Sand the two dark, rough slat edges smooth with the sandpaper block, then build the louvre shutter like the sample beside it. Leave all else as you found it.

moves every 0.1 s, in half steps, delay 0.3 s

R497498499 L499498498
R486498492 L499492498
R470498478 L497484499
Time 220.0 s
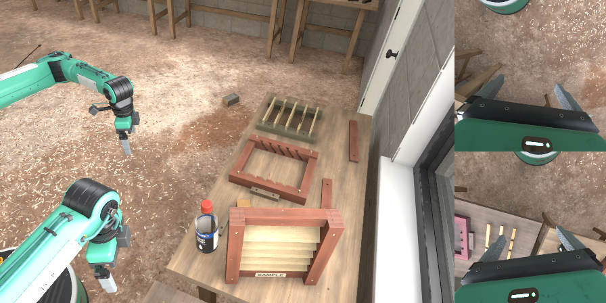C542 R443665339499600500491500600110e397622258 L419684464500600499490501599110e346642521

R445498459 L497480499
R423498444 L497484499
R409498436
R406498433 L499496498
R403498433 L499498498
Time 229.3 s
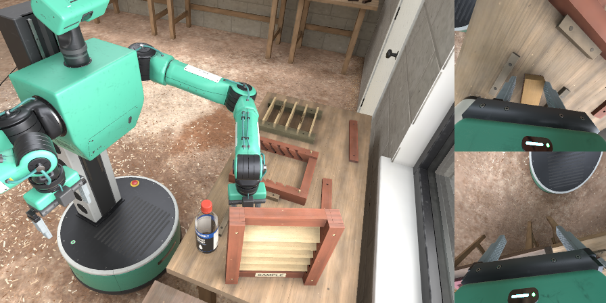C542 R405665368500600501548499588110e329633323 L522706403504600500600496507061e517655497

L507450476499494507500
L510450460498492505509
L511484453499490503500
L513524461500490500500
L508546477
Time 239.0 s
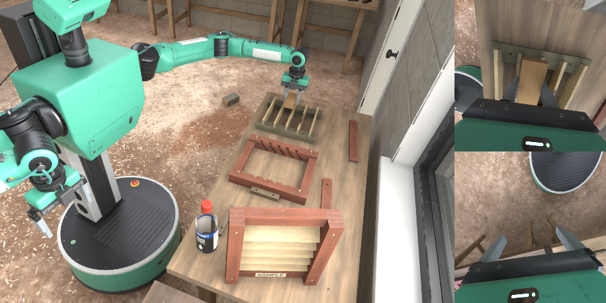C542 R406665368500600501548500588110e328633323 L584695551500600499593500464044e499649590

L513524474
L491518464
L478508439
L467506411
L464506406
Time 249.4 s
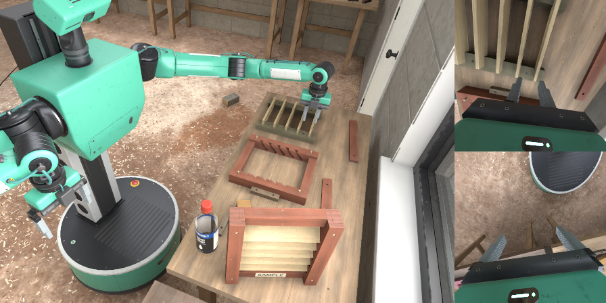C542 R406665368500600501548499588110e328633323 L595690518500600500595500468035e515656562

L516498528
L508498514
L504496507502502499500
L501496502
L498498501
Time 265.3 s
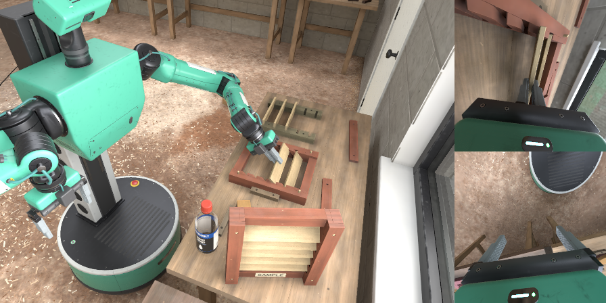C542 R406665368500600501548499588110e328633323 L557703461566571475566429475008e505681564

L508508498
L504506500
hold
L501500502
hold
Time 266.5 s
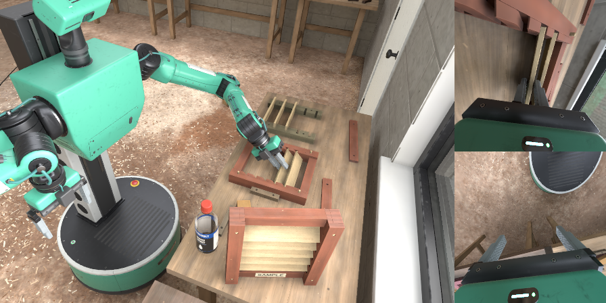C542 R406665368500600501548499588110e328633323 L561708459566571474566430475016e504683563

L475462530501500506510
L485454556505500518500
L502454581510500526500
L516458594513500532500
L523466599512500534500
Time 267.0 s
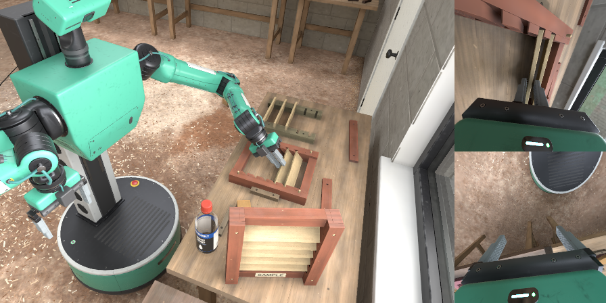C542 R406665368500600501548499588110e328633323 L558704462564572474567431474021e504681566

L525468603512500534500
L526472605512500534500
L526476605511500533500
L526480605511500528500
L527486606510500526500
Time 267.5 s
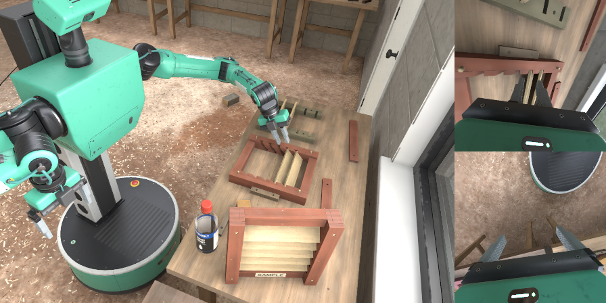C542 R406665368500600501548499588110e328633323 L563693488540590484584457468026e503665579

L530492607508498523500
L529496605509498520500
L529500605509500520500
L529502605509500520500
L526508596507500517500
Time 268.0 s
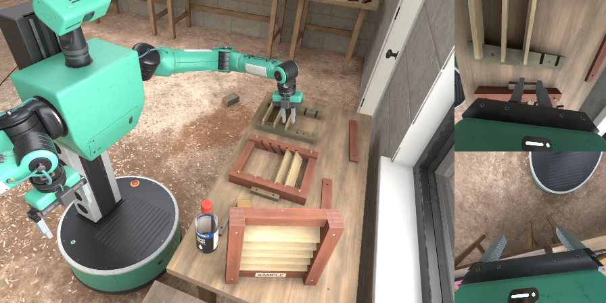C542 R406665368500600501548499588110e328633323 L571690513518598492592480465026e501659585

L519520576507500512500
L512536551505500509500
L506548527
L501552511
L499546503
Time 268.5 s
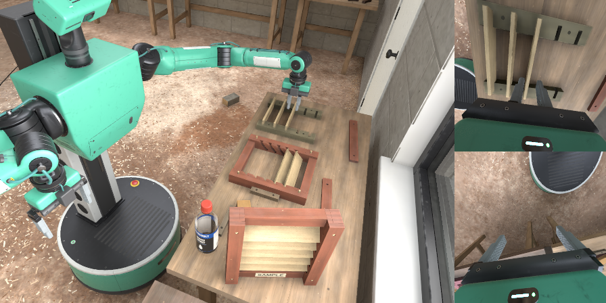C542 R406665369500600501548499588110e328633323 L578692537502600498593497464026e500656587

L497534499
L497520499
hold
L499500498
hold
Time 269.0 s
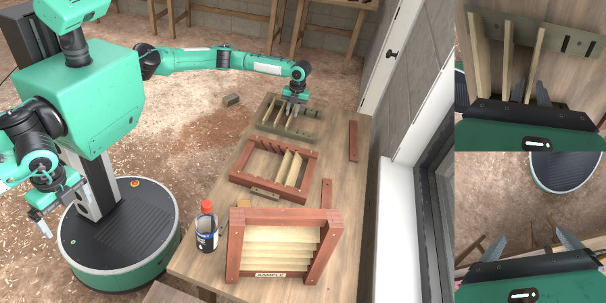C542 R406665369500600501548500588110e328633323 L579705541500600500593500464026e499659588

hold
hold
L498498501500500500474
hold
hold
hold
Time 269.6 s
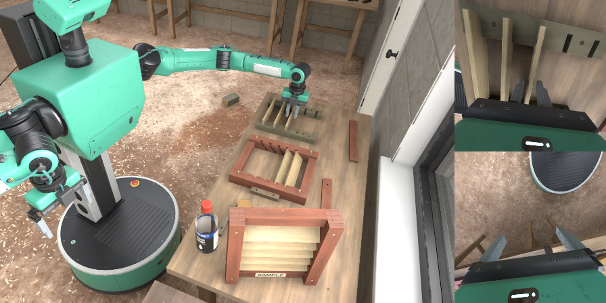C542 R406665368500600501548500588110e328633323 L579706541500600500593499464026e499660588

L498486501
L498466501
L495440496
L490418485499500498500
L478420464498500492500
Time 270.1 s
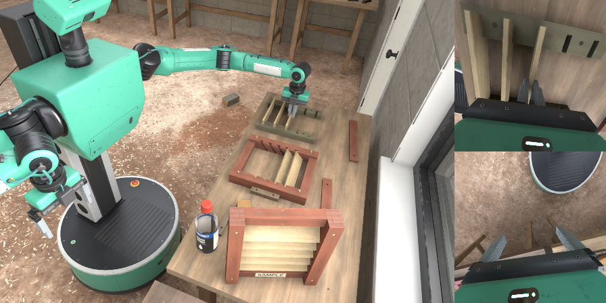C542 R406665369499600501548500588110e328633323 L579704541500600500593500464008e499660588

L463444438498500488500
L452472417497498483500
L448490410495498482500
L445498409495500482500
L444500408494500481500
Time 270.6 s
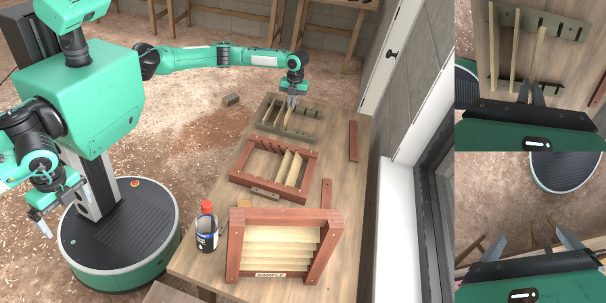C542 R406665369499600501548500588110e328633323 L572688529509600498593491465008e499657589

L446500407494498476500
L449500407493498474500
L449498407493500472500
L449498407491500468500
L449498407492498465500
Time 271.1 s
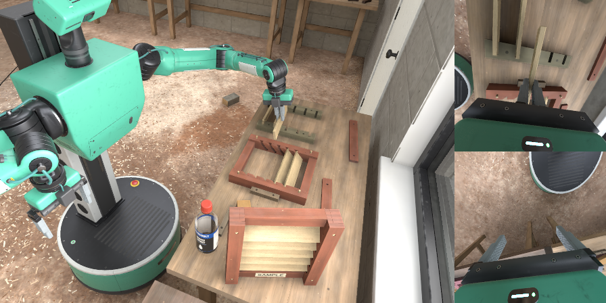C542 R406665368499600501548500588110e328633323 L558688505528596493590471467008e499661587

L450496409492498465500
L450496411492498465500
L452498414490500466500
L459502427492500470500
L468508447495500478500
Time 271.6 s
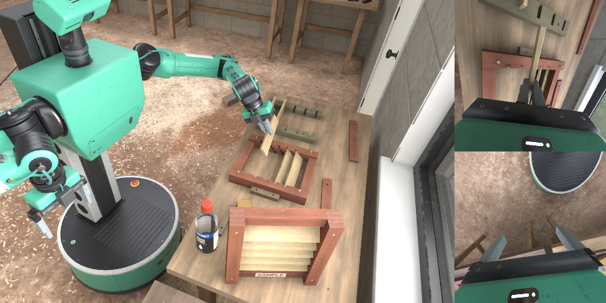C542 R406665368500600501548499588110e328633323 L545688481555582488577444471008e503669577

L480512468497500486500
L490512485
L495508496499500498500
L497506499
hold
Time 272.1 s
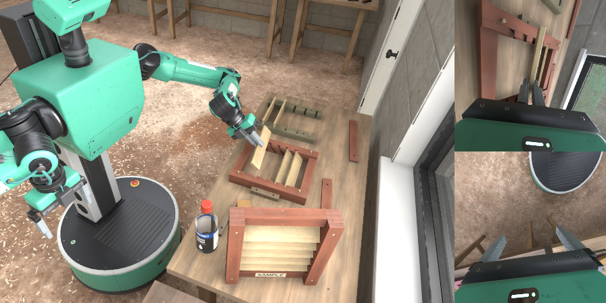C542 R406665368500600501548499588110e328633323 L538690469569571484566430474008e505677567

hold
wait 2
L504504500
L512512498
L517520497
L520522496499500498500
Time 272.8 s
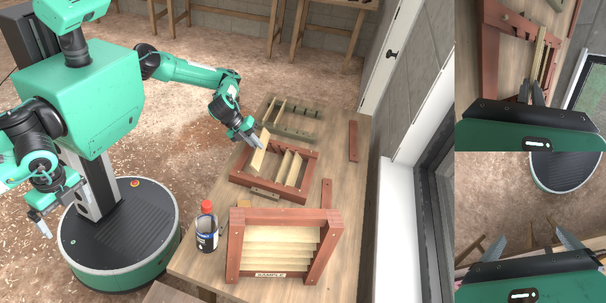C542 R406665368500600501548499588110e328633323 L537691468569571484566430475008e505678566

L519520494
L518518492
L514514492
L508510489
L503508489498502501500
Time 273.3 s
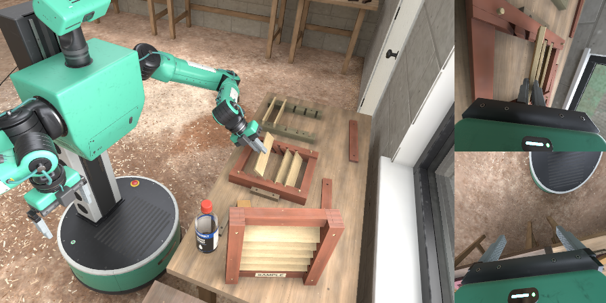C542 R406665368500600501548499588110e328633323 L542697467569570484566429475008e504680566

L503506494497504502500
L505506497494506501500
L507508496494508501500
L511512496494508501500
L514516497493506504500
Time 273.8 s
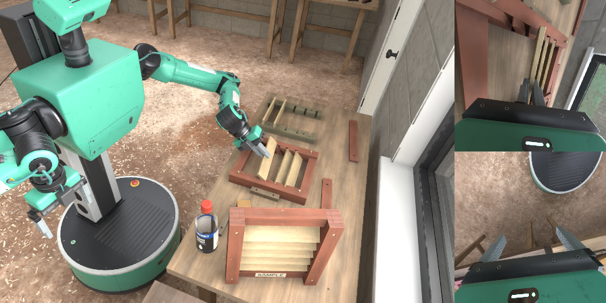C542 R406665368500600501548499588110e328633323 L545700465569570482566429475008e504681566

L518518495495506503500
L520520496
L520520496
L517518497
L512512498
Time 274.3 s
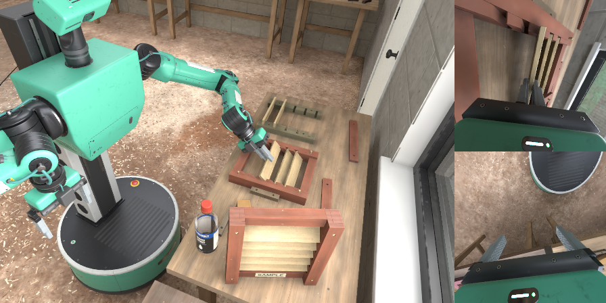C542 R406665368500600501548499588110e328633323 L549704464566571475566429474008e503681568

L508508498
L503504498
hold
L503502501500500500500
hold
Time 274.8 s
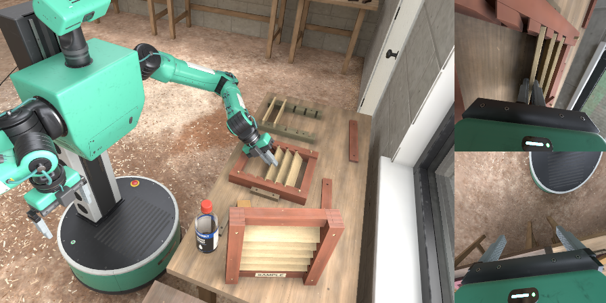C542 R406665368500600501548499588110e328633323 L553708462566571474566429475008e502682567

hold
L501502502500500500510
L501502502500500500508
hold
hold
L491488505
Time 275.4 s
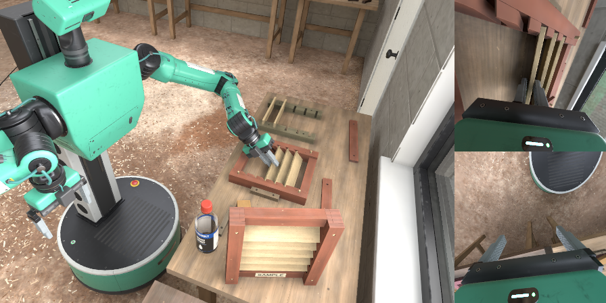C542 R406665368499600501548499588110e328633323 L553709462566571474566429475016e502682567

L479474512
L475462530501500506510
L484456557505500518500
L497454582510500526500
L509458595511500533500
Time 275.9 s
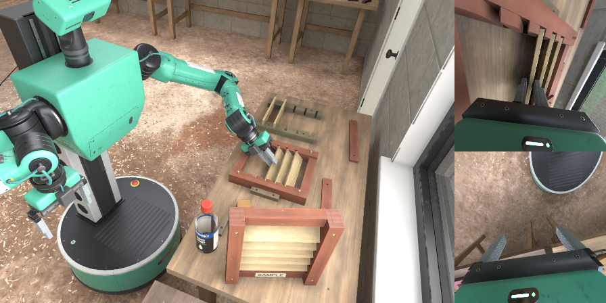C542 R406665368500600501548499588110e328633323 L550705464566571474566430474016e502681569

L518464602512500534500
L522468605512500534500
L522472605512500534500
L522476605513500532500
L523480606511500528500
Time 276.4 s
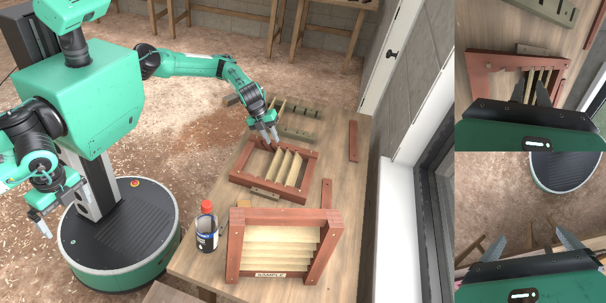C542 R406665368500600501548499588110e328633323 L553694489543589483583454468026e500665584

L522486609510498526500
L522492609509498525500
L523496608510500522500
L525500607509500520500
L525500607508500518500
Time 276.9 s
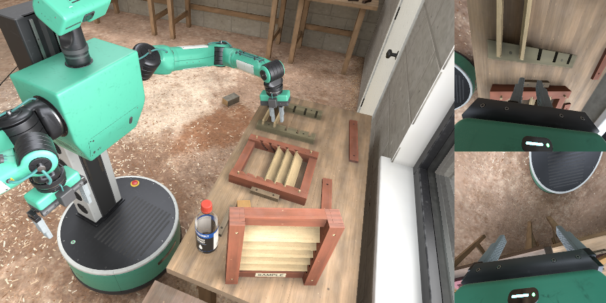C542 R406665368500600501548499588110e328633323 L560690517519598492592480465026e495656594

L521508596507500517500
L516520578505500513500
L510538551505500509500
L505548529
L501552511
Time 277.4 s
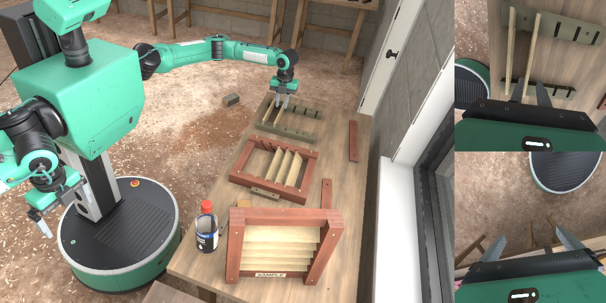C542 R406665369500600501548499588110e328633323 L566692542502600498593497464026e491652598

L499546503
L497536499500500500500
L497518499
L497506499
hold
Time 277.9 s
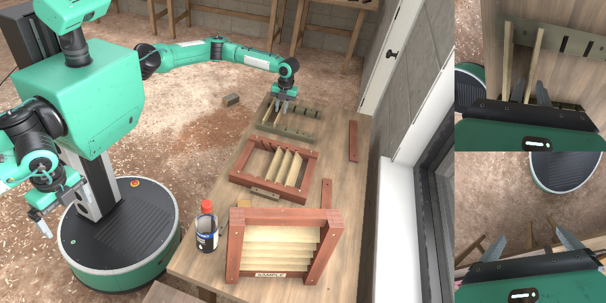C542 R406665369500600501548500588110e328633323 L567704546501600500593499464026e490654599

hold
hold
L500498500500500500474
hold
hold
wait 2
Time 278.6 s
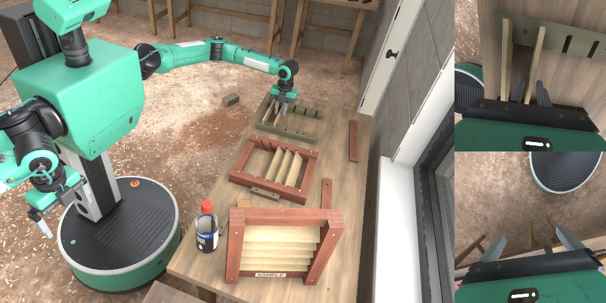C542 R406665369500600501548500588110e328633323 L567706546501600500593499464026e490654598

hold
L498486501
L498466501
L494442494
L491420484498500497500
L480422463498500492500
L465444437498498488500
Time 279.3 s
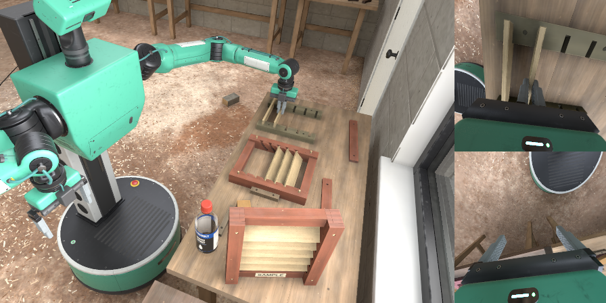C542 R406665369499600501548500588110e328633323 L567702546500600500593500464008e491653598

L455472415498498485500
L453490407496500484500
L450498406495500482500
L450500406495500478500
L449498405494498476500
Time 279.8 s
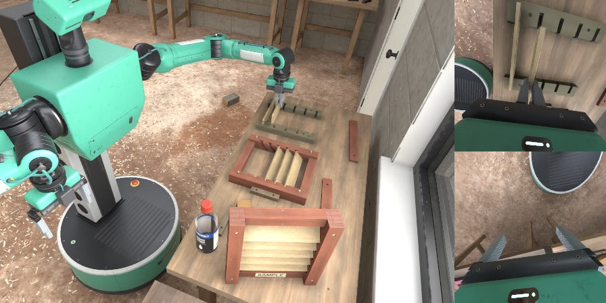C542 R406665369500600501548500588110e328633323 L561688534509600498593491465008e491652598

L451498404493498474500
L454498404492498470500
L454498404491500468500
L453498407490500466500
L454496409492500465500
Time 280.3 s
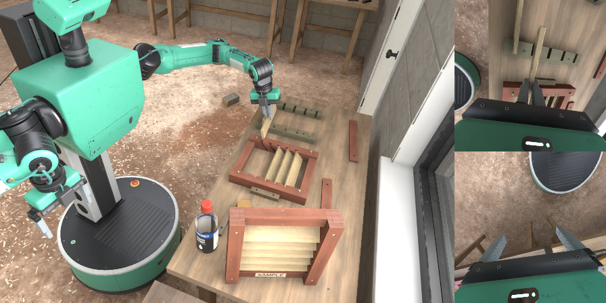C542 R406665368499600501548500588110e328633323 L548688509528596494590471467008e494657594

L455498411492498465500
L458498411492498465500
L463502425492498470500
L472506445495500478500
L483512469497500486500
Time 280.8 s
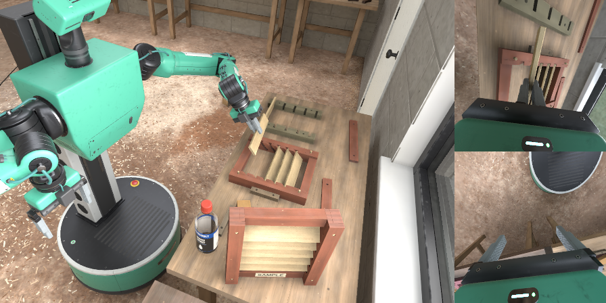C542 R406665368500600501548500588110e328633323 L536688485556582487577443471008e501668581

L490512485
L495510496499500498500
L498506501
hold
hold
